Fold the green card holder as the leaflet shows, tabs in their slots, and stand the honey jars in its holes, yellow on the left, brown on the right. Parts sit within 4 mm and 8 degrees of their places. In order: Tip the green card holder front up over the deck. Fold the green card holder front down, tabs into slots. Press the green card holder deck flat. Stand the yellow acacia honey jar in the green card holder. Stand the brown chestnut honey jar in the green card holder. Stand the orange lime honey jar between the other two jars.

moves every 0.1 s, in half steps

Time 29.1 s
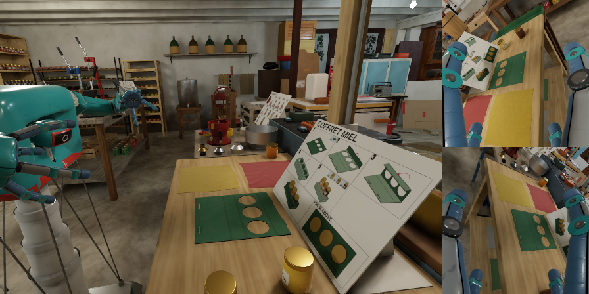C518 R423534348539539584587515453126t500427623i572500623m500572623r428500623e340547287 L414529478547533418416488447126t500573623i573500623m500427623r427500623e348541573

R500498500 L500498500
B504500497
B515500489
B528499477
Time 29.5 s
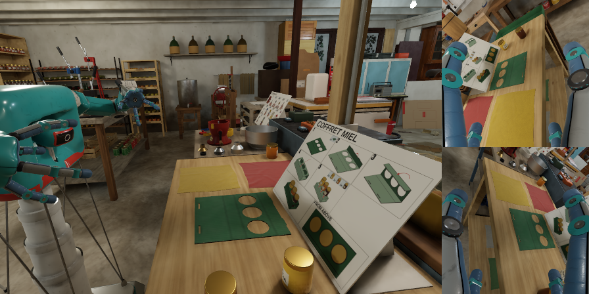C518 R425534347540539583586514451126t500427623i572500623m500572623r428500623e342547287 L418528477546533418415489448126t500573623i573500623m500427623r427500623e352542573

R507502499 B540499466
B550499459
L500498500 B556498453
R500498500 B559497451
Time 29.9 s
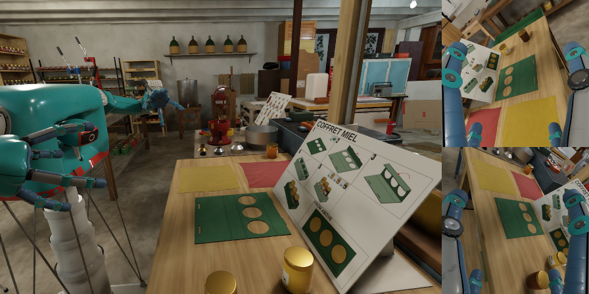C518 R437534339550539578580515441126t500427623i572500623m500572623r428500623e346547289 L447529469536533413410488458126t500573623i573500623m500427623r427500623e388542572

B558497454
B554496460
B545496471
B534495485
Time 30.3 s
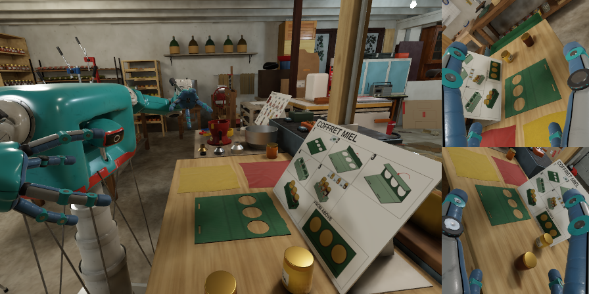C518 R446534329560539570571515431126t500427623i572500623m500572623r428500623e348547293 L473529457523533409405488471126t500573623i573500623m500427623r427500623e431542567

R497496500 L494496502 B519494499
hold
L488494502
hold
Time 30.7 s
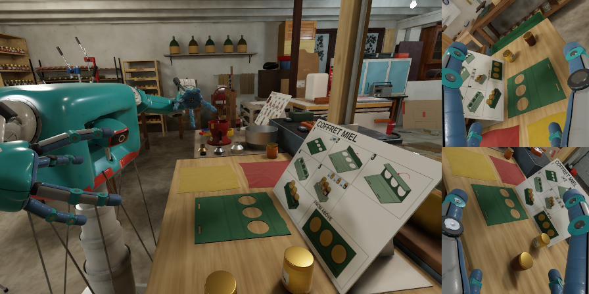C518 R449534329560539570571515432126t500427623i572500623m500572623r428500623e353547292 L475529457524533409405488471126t500573623i573500623m500427623r427500623e436541566

hold
hold
hold
hold
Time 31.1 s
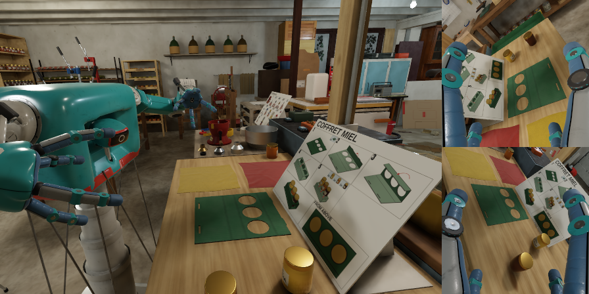C518 R449534330559539571572515432126t500427623i572500623m500572623r428500623e353547292 L475529457524533409405488470126t500573623i573500623m500427623r427500623e436541566

hold
hold
hold
Ri501500499r499500499 B500500500
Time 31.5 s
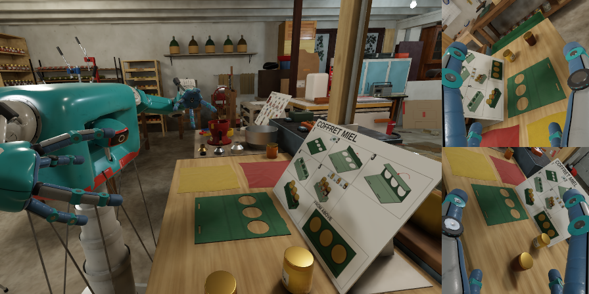C518 R449534330559539571572515432126t500427623i572500623m500572623r428500623e353547292 L475529457524533409405488470126t500573623i573500623m500427623r427500623e435541566

Ri507500497r493500497
Ri512500494r488500494
Ri519500489r481500489
hold
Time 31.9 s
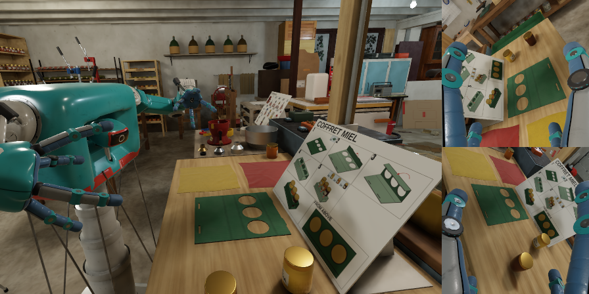C518 R449534330559539571572515432126t500427623i586500616m500572623r414500616e353547292 L475529457524533409405488470126t500573623i573500623m500427623r427500623e435541566

Ri511500492r489500492
Ri508500494r492500494
hold
hold
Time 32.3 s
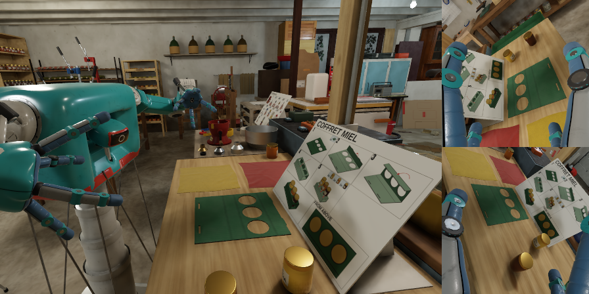C518 R449534330559539571572515432126t500427623i596500609m500572623r404500609e353547292 L475529457524533409405488470126t500573623i573500623m500427623r427500623e435541566

Lt500496502i498500501m500502501r502500501
Lt500474508i490500504m500510504r510500504
Lt500446507i471500508m500529508r529500508
Lt500425495i452500507m500548507r548500507
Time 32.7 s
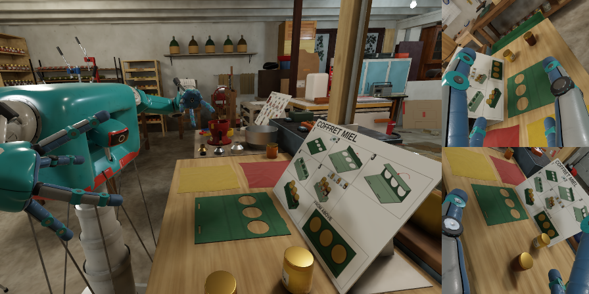C518 R449534330559539571572515432126t500427623i596500608m500572623r404500608e353547292 L475529457524533409405488470083t500538632i558500629m500442629r442500629e435541566

Lt500427480i454500504m500546504r546500504
Lt500453480i466500500m500534500r534500500
Lt500478487i483500499m500517499r517500499
Li496500499m500504499r504500499
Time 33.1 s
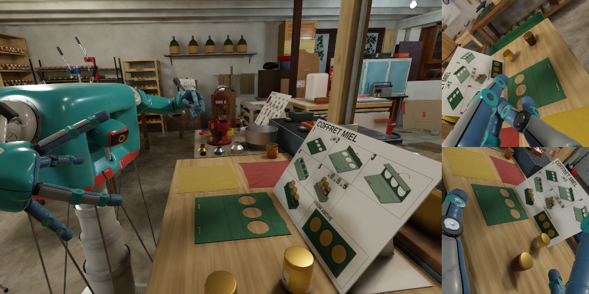C518 R449534330559539571572515432126t500427623i596500608m500572623r404500608e353547292 L475529457524533409405488470000t500482615i520500631m500476632r480500631e435541566

Lt500500499i497500495m500506494r503500495
Lt500509505i496500482m500509481r504500482
Lt500516508i498500467m500507466r502500467
Lt500516508i504500466m500501464r496500466
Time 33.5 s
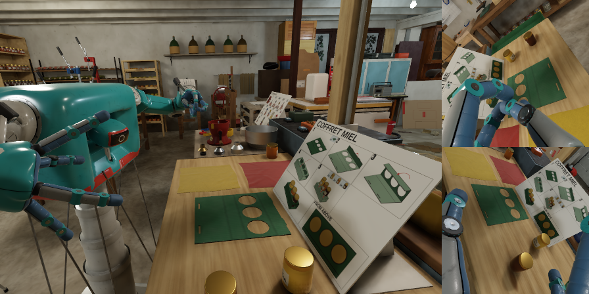C518 R449534330559539571572515432126t500427623i596500608m500572623r404500608e353547292 L475529457524533409405488470000t500489618i512500608m500479614r488500608e435541566

Lt500513506m500504473
Lm500499486
Lt500503501i504500496m500498495r496500496
hold
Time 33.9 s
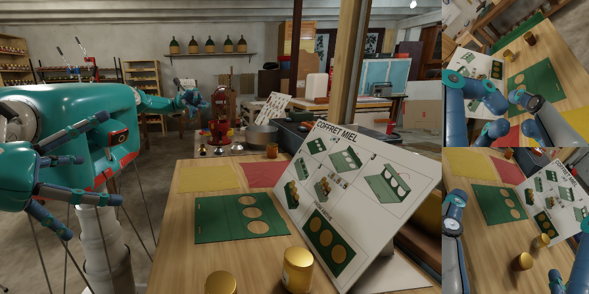C518 R449534330559539571572515432126t500427623i596500608m500572623r404500608e353547292 L475529457524533409405488470003t500499622i519500591m500482591r481500591e435541566

R510504502505500503500t500508500m500493500 L502500496498498510500i501500499r499500499
R531520506519500511500t500512500m500488500 L507504489494494528500m500499500
R555534514532498521500t500512500m500489500 L512508483489490547500
R575546529539494530500t500509499m500490499 L518512478486486565500
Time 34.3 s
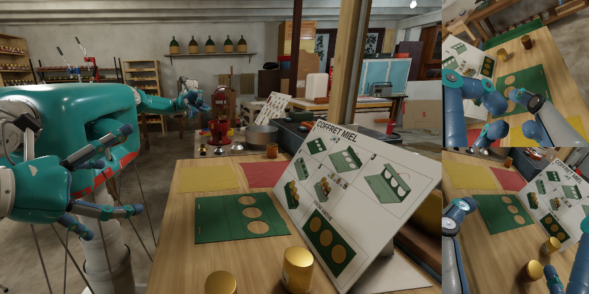C518 R458539332554532578570534437108t500439623i596500608m500561624r404500608e359547291 L476530455520534408414462467005t500500623i519500591m500481591r481500591e438542565

R585552547538492534500t500507500m500490500 L521516475486482575500
R584552566532488536500t500505500m500489500 L520518474487482577500
R580546580526484538500t500505500m500488500 L517520473489480578500
R573540590517482537500t500506500m500489500 L520520474492478579500
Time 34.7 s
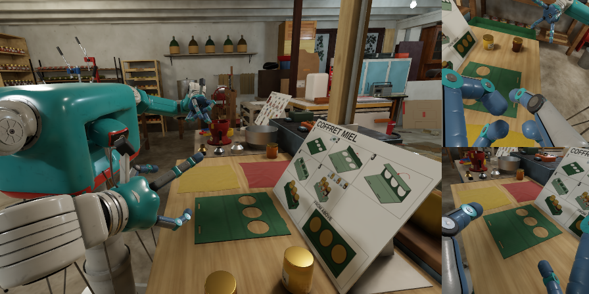C518 R475550347537526589561566455089t500446623i596500608m500549623r404500608e382549288 L481535449513536408455419462005t500500623i519500591m500481591r481500591e444544559

R565536599509480537500t500507500m500489496 L520520474493478577500
R556532604503480536500t500508500m500488492 L518522475495478576500
R548530608498480535500t500508500m500488489 L518524475497476577500
R544530611489478534500t500508498m500488491 L520526477499474578500
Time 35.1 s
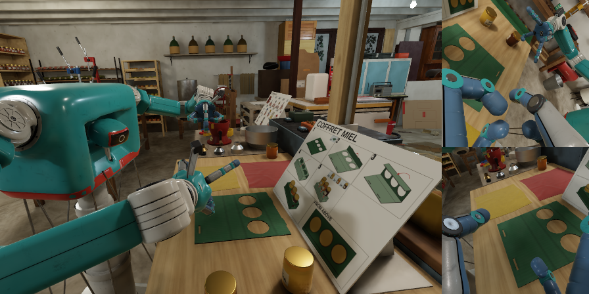C518 R487558370514532594547581465065t500456623i596500608m500534615r404500608e408552295 L485541443506540408514409462005t500500623i519500591m500481591r481500591e450544554

R538532614481478533500t500508495m500489495 L519526479500472577500
R530534614474480534500t500510492m500489498 L521528481502470576500
R524536609464482532500t500511490m500494499 L521528481503468574500
R521536596453486528500t500511492m500494499 L522528482505466573500
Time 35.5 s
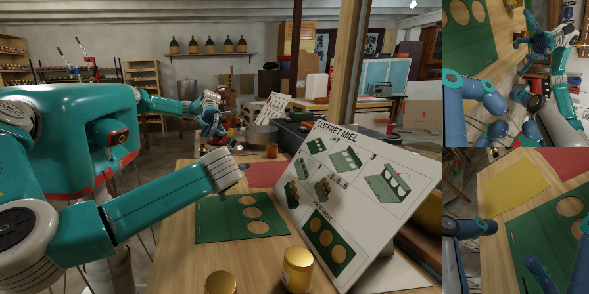C518 R493567394490553584532582452042t500468614i596500608m500523611r404500608e434549310 L490548439503544410569434470005t500500623i519500591m500481591r481500591e455544549

R523534579445492524500t500508495 L523528487505464573500
R522532556441496516500t500506499m500498500 L524530488507462572500
R526524533441502509500t500505500m500499500 L525532490508460571500
R533514509440508502500t500505500 L528530493507460569500
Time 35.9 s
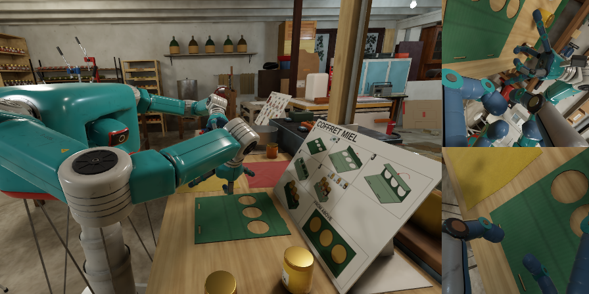C518 R499575404481582554524557421031t500476612i596500608m500521611r404500608e452537327 L496555436502551414598483492005t500500623i519500591m500481591r481500591e458542545

R541502490439512495500t500499499m500497499 L529530497507458566500
R548488477440516489500t500500498i498500502m500494497r502500502 L531530501509454565500
R554480465443518484500t500501500i499500500m500499500r501500500 L534528504509450565500
R559478458447520481500t500504499i499500501m500497499r501500501 L536528507509448562500
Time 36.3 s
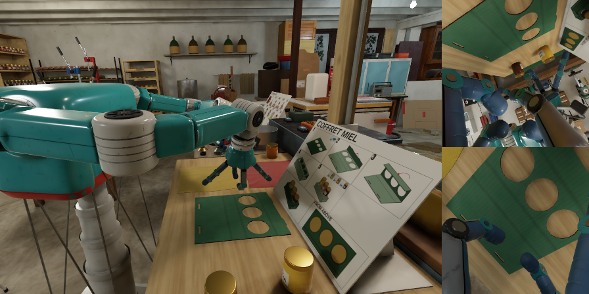C518 R511574397493599515515516402027t500477610i595500610m500518610r405500610e460523340 L504562437505558419591530527005t500500623i519500591m500481591r481500591e461539541

R552498463458516483500t500503501i501500499m500503502r499500499 L539526510508446561500
R538534480477510490500m500503501 L541522516506444559500
R523558494492504496500t500500501r498500498 L545520520507442556500
R513554500 L547518524507440553500
